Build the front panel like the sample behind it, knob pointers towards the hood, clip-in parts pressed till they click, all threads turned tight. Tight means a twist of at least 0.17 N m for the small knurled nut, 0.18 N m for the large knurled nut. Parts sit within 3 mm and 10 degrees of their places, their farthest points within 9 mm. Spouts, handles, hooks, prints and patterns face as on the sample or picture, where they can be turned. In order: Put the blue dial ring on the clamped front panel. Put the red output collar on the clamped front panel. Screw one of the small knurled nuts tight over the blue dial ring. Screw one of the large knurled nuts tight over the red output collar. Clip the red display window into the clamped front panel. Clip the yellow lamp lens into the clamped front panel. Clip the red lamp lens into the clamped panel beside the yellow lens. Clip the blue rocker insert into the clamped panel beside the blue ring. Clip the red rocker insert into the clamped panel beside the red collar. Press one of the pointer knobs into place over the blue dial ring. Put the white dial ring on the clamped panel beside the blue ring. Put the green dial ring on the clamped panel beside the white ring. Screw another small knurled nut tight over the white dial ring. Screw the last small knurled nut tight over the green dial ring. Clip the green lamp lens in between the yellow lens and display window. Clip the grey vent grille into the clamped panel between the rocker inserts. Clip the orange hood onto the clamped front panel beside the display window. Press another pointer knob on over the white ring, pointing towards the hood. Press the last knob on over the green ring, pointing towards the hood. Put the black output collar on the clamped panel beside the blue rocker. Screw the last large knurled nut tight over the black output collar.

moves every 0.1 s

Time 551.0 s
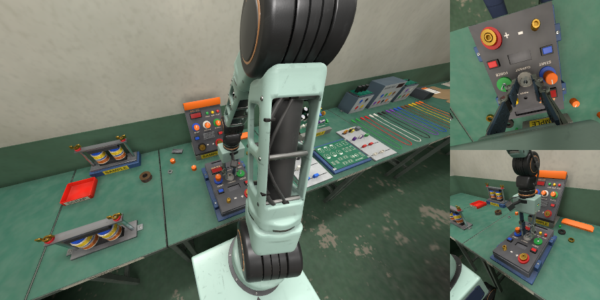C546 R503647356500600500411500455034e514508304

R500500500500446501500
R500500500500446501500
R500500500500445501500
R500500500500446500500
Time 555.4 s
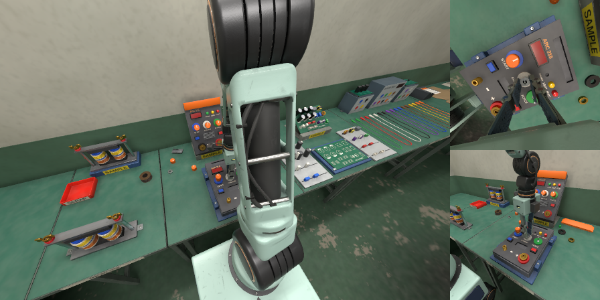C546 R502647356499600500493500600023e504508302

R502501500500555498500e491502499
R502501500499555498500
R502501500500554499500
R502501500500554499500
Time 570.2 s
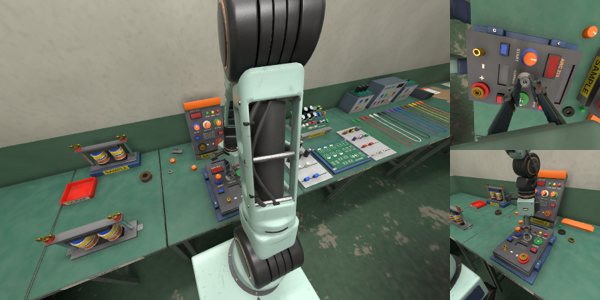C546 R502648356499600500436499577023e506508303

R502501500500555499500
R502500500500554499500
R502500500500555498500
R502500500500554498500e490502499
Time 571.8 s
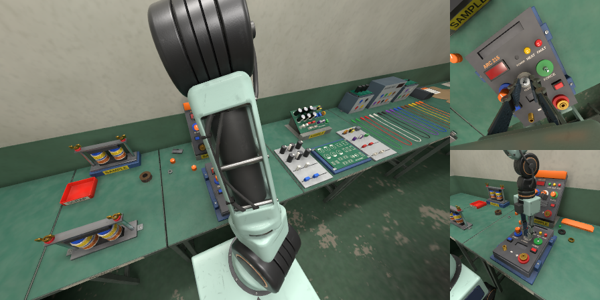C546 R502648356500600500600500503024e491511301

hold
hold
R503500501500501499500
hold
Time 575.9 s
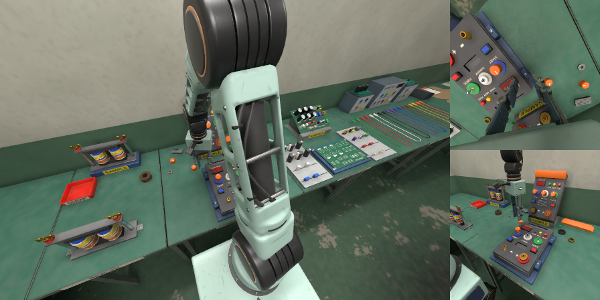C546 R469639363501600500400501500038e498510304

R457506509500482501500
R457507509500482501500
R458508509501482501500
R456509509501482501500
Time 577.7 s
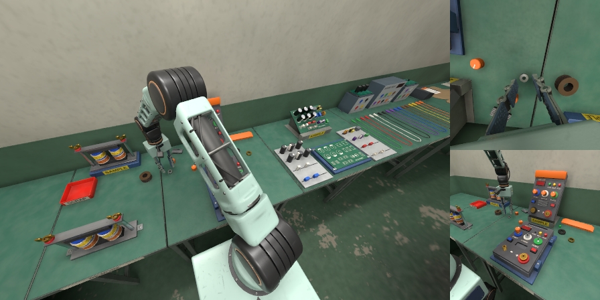C546 R420656373500600500427500432038e473536325

R500504501
R500509501
R501514501
R501516501
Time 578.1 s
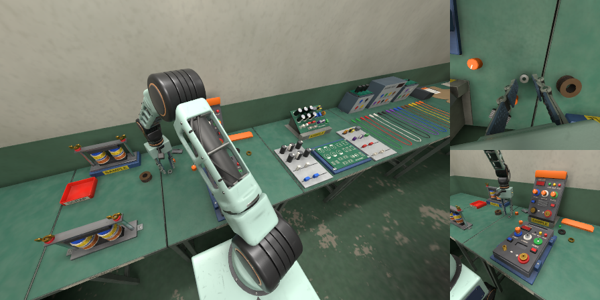C546 R420659374500600500427500432038e472538326

R501514501
R500509501
hold
hold
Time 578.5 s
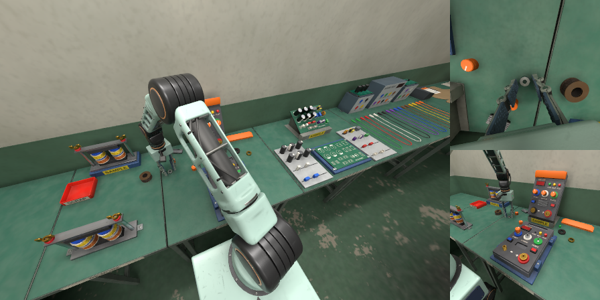C546 R421664374500600500427500432038e471540327

hold
R500500500500500500471
hold
hold
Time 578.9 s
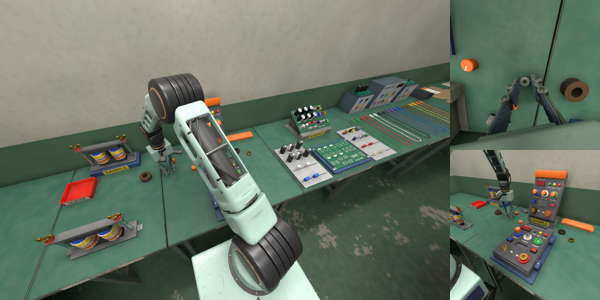C546 R421664374500600500427500432024e471540327

hold
hold
hold
R501496499500499500500
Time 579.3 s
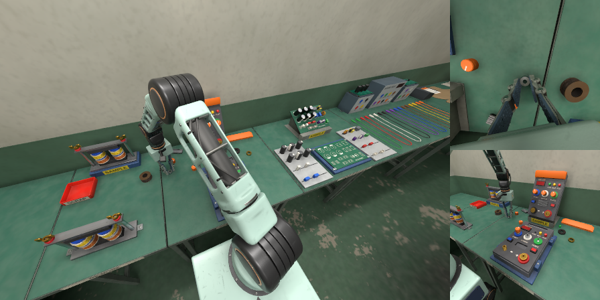C546 R421664374500600500427500432023e471540327

R503488499500498500500
R509482499500494500500
R520479498500487500500
R529480496500482500500
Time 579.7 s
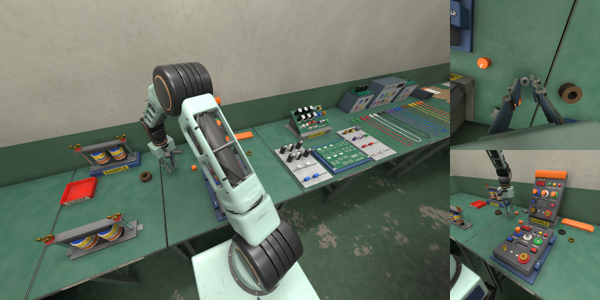C546 R427656373500600500437500422023e476534326

R533483496500481500500
R534485495499481500500
R534487495499482500500
R534488496499482500500
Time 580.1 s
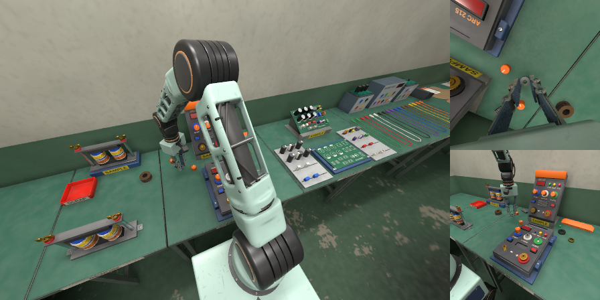C546 R442650371499600500462500408023e488525323

R535488496499481500500
R536489495500481500500
R535490495500482500500
R535490495500482499500
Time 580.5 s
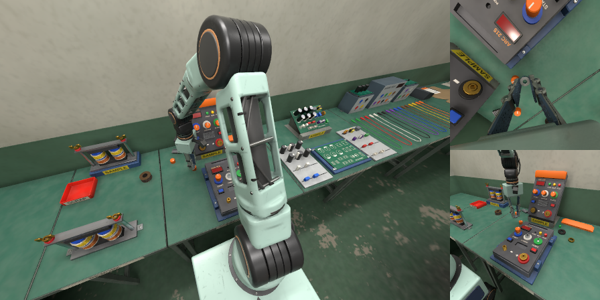C546 R458645369499600501490500401023e500518319

R536490495499481499500
R535491495499481500500
R537492495499481500500
R536492495500482500500
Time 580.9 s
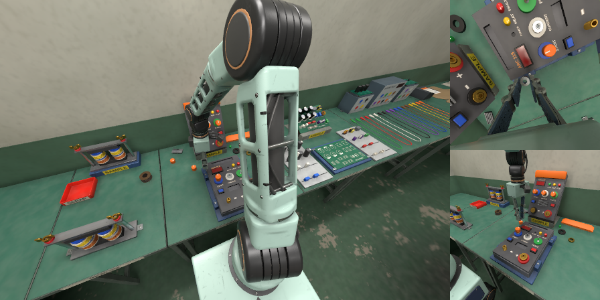C546 R474641366500600500519500402023e510513314

R535492496500482500500
R536493496500481500500
R536493495500481500500
R535494495500482500500
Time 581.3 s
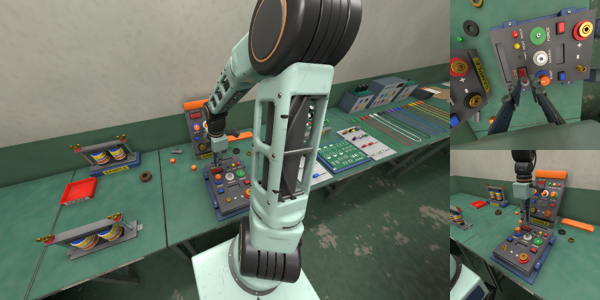C546 R490638364499600500545501411023e518509307

R537494495500481499500
R537495495499481499500
R536497495500482500500
R536500496500482500500
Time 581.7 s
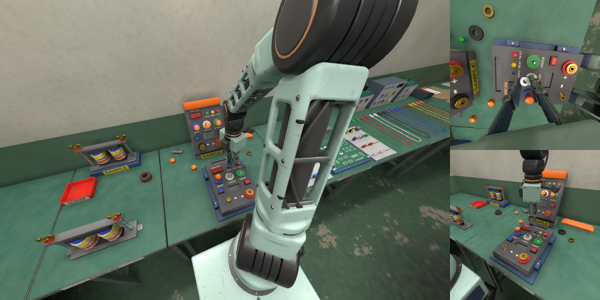C546 R506636362500600500568500427023e523507301

R535503496500482500500
R526507496500485499500
R514509497500491499500
R505508499
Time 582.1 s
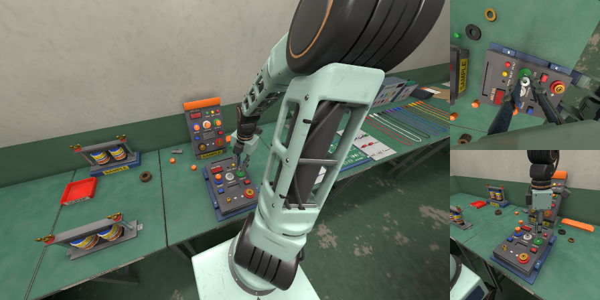C546 R516639361500600500581500441023e527507300

R501504500500499500500
R500501500
hold
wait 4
R500502501
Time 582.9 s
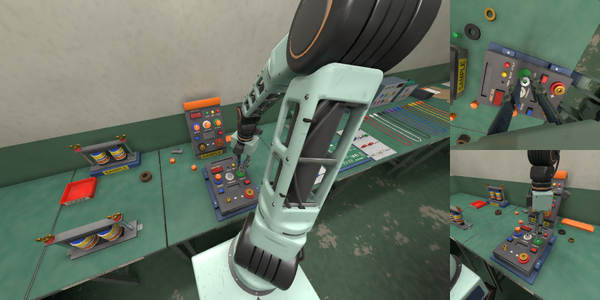C546 R516640361500600500581500441023e528507301

R501504501
R501506501
R500508500
R500509500
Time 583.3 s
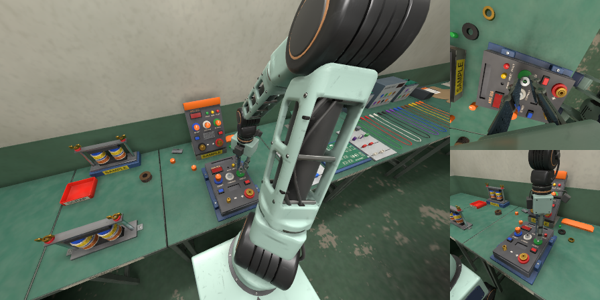C546 R516643361500600500581500441023e528508303

R500509500
R500509500
R500508500
R500505500
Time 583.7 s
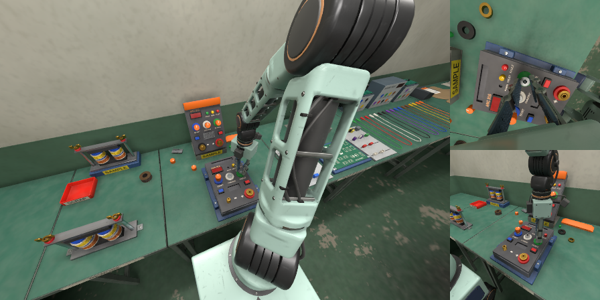C546 R516646361500600500581500441023e529510306

hold
hold
R500501500500521500500
R500501500500542499500
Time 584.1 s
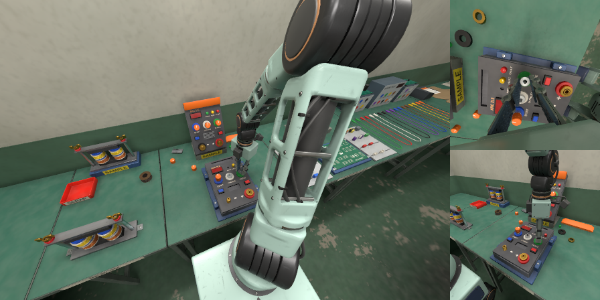C546 R516646361500600500566500425023e528510306

R500501500500552499500
R500501500499554499500
R500501500499555499500
R501501500500555499500
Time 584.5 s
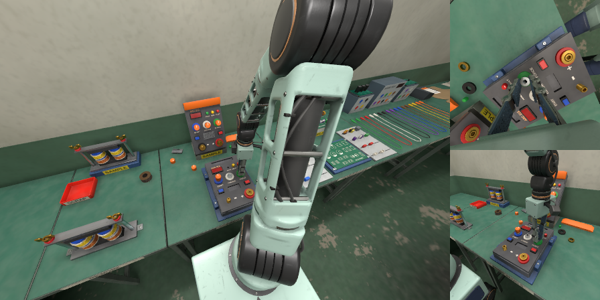C546 R516646361500600500492500400023e523509306

R501501500500555499500
R501501500499556499500
R501501500499555499500
R501501500500556499500
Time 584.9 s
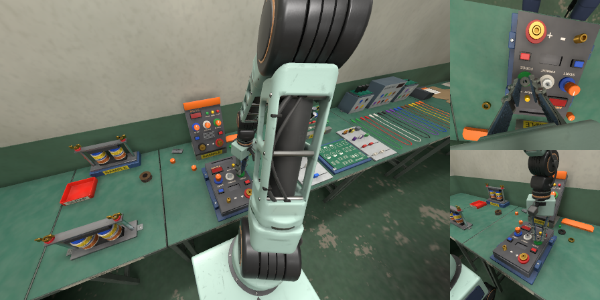C546 R516646361500600500420500440023e519509306

R501501500500555499500
R501501500500554499500
R501501500500555499500
R501501500500555499500
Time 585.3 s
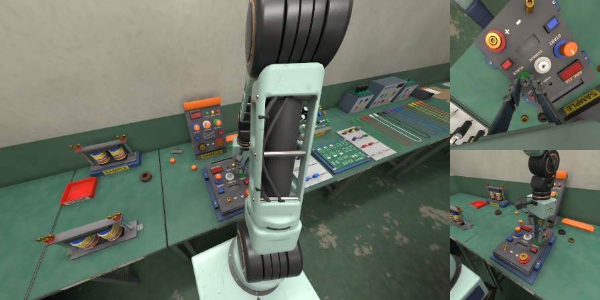C546 R516647361499600500402499518023e514509306

R501501500499554499500
R501501500499555499500
R501501500500554499500
R501501500500555498500
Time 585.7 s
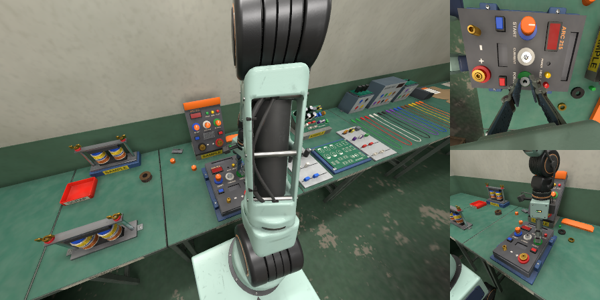C546 R516647361499600501447499585023e510509306

R501501500499555498500
R501501500499554499500
R501501500500554499500
R501501500500554499500
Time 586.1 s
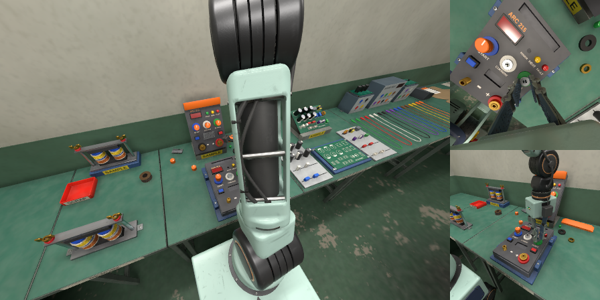C546 R516647361499600501527500596023e505510306

R501501500499555499500
R501501500499555499500
R502500500500554499500
R502500500500555499500
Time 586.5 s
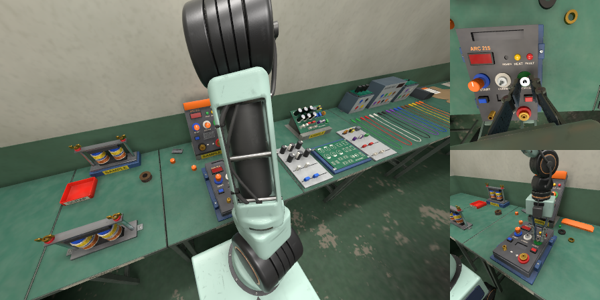C546 R516647361499600501590501544023e498511306

R502500501499553499500
R502500501499547499500e486505502
R502500501500529498500
hold
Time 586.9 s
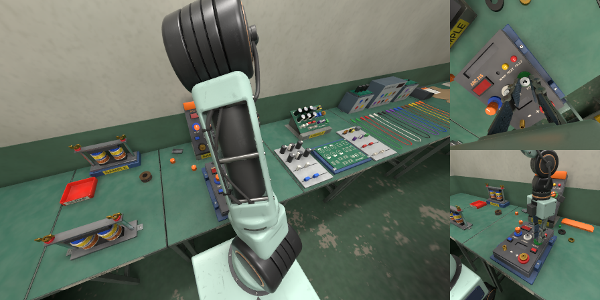C546 R516647361499600500600501490023e493513307

R502500501500501499500
hold
R502500501500499499511
R502500501500497499500
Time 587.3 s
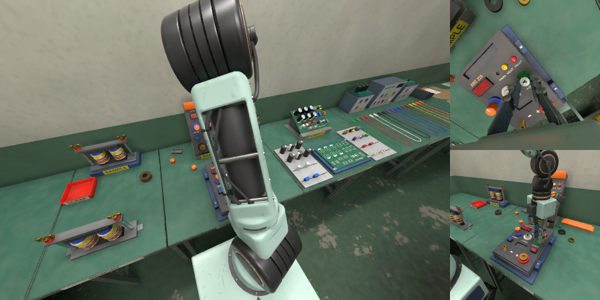C546 R516647361500600500600500491028e492513307

R501500500500492500500
R500500500500476500500
R500500500500460500500
R500500500500451500500
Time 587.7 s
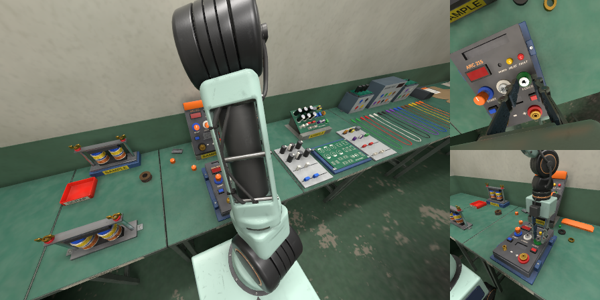C546 R516647361500600500594500534034e496512306

R500500500500446501500
R499500500500446501500
R499500500500445501500
R499500499500446501500
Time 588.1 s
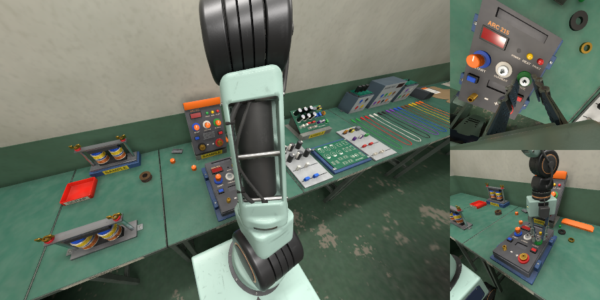C546 R516647361500600500538500592034e502510306

R500500500500446500500
R500500500500445500500
R500500500499445501500
R500500500499446501500
